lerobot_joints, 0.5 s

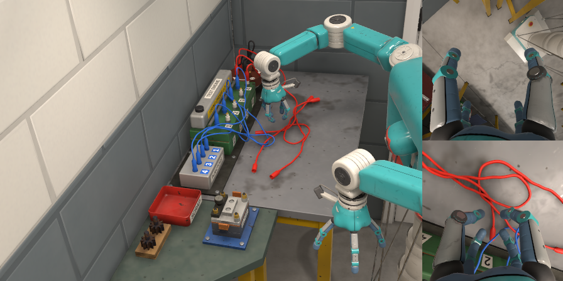R joints 67 77 -67 96 94 -90 -19, 444 -416 874, -14 -4 -99, 59 80 -12, 40, tips 0 -27 124, 26 0 123, 0 26 123, -26 0 123. L joints 120 97 -111 132 -71 78 -39, 328 346 984, 0 -1 -100, -1 -100 1, 126, tips 0 73 123, 73 0 123, 0 -73 123, -73 0 123. Torso joints 387. Base. Camera 528 1243 1881, 8 -83 -55, -100 -4 -9
{"right_j1.pos": 66.9, "right_j2.pos": 76.8, "right_j3.pos": -67.2, "right_j4.pos": 96.2, "right_j5.pos": 94.2, "right_j6.pos": -90.2, "right_j7.pos": -19.5, "right_grip.pos": 32, "right_thumb_x.pos": 0.0, "right_thumb_y.pos": -27.0, "right_thumb_z.pos": 123.5, "right_index_x.pos": 26.1, "right_index_y.pos": 0.0, "right_index_z.pos": 123.0, "right_middle_x.pos": 0.0, "right_middle_y.pos": 26.4, "right_middle_z.pos": 122.7, "right_ring_x.pos": -25.8, "right_ring_y.pos": 0.0, "right_ring_z.pos": 123.0, "left_j1.pos": 120.1, "left_j2.pos": 96.9, "left_j3.pos": -110.6, "left_j4.pos": 132.3, "left_j5.pos": -71.1, "left_j6.pos": 77.9, "left_j7.pos": -38.7, "left_grip.pos": 100, "left_thumb_x.pos": 0.0, "left_thumb_y.pos": 72.7, "left_thumb_z.pos": 123.1, "left_index_x.pos": 72.8, "left_index_y.pos": 0.0, "left_index_z.pos": 123.1, "left_middle_x.pos": 0.0, "left_middle_y.pos": -72.8, "left_middle_z.pos": 123.1, "left_ring_x.pos": -72.8, "left_ring_y.pos": 0.0, "left_ring_z.pos": 123.1, "t1.pos": 387.0, "forward.pos": 0.0, "left.pos": 0.0, "turn_left.pos": 0.0}

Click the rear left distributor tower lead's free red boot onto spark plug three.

{"right_j1.pos": 66.4, "right_j2.pos": 73.3, "right_j3.pos": -69.8, "right_j4.pos": 91.7, "right_j5.pos": 94.9, "right_j6.pos": -88.7, "right_j7.pos": -16.2, "right_grip.pos": 32, "right_thumb_x.pos": 0.0, "right_thumb_y.pos": -27.3, "right_thumb_z.pos": 122.9, "right_index_x.pos": 26.3, "right_index_y.pos": 0.0, "right_index_z.pos": 123.1, "right_middle_x.pos": 0.0, "right_middle_y.pos": 26.3, "right_middle_z.pos": 122.8, "right_ring_x.pos": -26.6, "right_ring_y.pos": 0.0, "right_ring_z.pos": 123.2, "left_j1.pos": 119.8, "left_j2.pos": 96.7, "left_j3.pos": -110.8, "left_j4.pos": 132.4, "left_j5.pos": -71.4, "left_j6.pos": 77.6, "left_j7.pos": -38.7, "left_grip.pos": 100, "left_thumb_x.pos": 0.0, "left_thumb_y.pos": 72.7, "left_thumb_z.pos": 123.1, "left_index_x.pos": 72.8, "left_index_y.pos": 0.0, "left_index_z.pos": 123.1, "left_middle_x.pos": 0.0, "left_middle_y.pos": -72.8, "left_middle_z.pos": 123.1, "left_ring_x.pos": -72.8, "left_ring_y.pos": 0.0, "left_ring_z.pos": 123.1, "t1.pos": 389.1, "forward.pos": 0.0, "left.pos": 0.0, "turn_left.pos": 0.0}
